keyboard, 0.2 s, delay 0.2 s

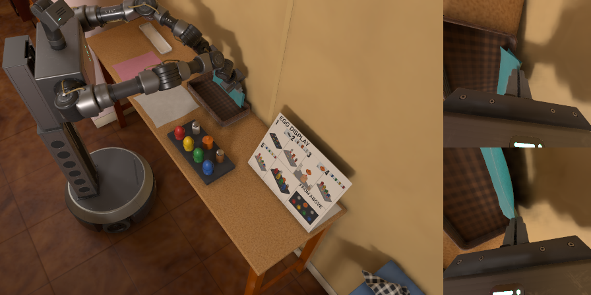R 98 1353 1303, 37 89 26, 73 -45 51, 2. L -20 1354 1471, 37 89 26, 73 -45 51, 2. Camera 1486, 1 82 58, 100 -1 0

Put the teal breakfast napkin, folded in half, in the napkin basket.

R> a9 f6 s6 k1 j1 z3 L> a8 f5 s6 k1 j1 z3
